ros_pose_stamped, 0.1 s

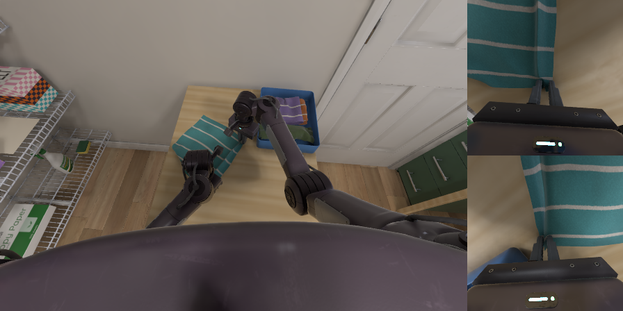R 562 -58 774, 0 0 -100, 61 80 0, 8. L 363 81 774, 4 -1 -100, -64 -77 -2, 14. Base. Camera 118 -3 1434, 49 -2 -87, -4 -100 0
right_pose: {position: {x: 0.5616, y: -0.0583, z: 0.7737}, orientation: {x: -0.320, y: -0.947, z: -0.002, w: 0.002}}
right_gripper: {position: 0.0078}
left_pose: {position: {x: 0.3625, y: 0.0805, z: 0.7737}, orientation: {x: -0.940, y: 0.342, z: -0.020, w: 0.003}}
left_gripper: {position: 0.0139}
base: {forward: 0.0000, left: 0.0000, turn_left: 0.000}

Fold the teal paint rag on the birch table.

right_pose: {position: {x: 0.5616, y: -0.0590, z: 0.7708}, orientation: {x: -0.320, y: -0.947, z: -0.001, w: 0.001}}
right_gripper: {position: 0.0048}
left_pose: {position: {x: 0.3625, y: 0.0817, z: 0.7672}, orientation: {x: -0.940, y: 0.342, z: -0.019, w: 0.002}}
left_gripper: {position: 0.0110}
base: {forward: -0.0002, left: 0.0001, turn_left: 0.000}
